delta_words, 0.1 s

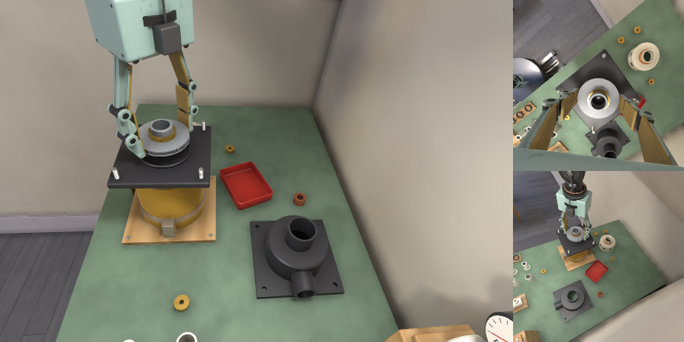R -147 348 443, 0 100 0, 64 0 77, 99. Camera 581, 7 70 71, 100 -9 0

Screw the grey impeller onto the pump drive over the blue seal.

R tipaway 0 close 40
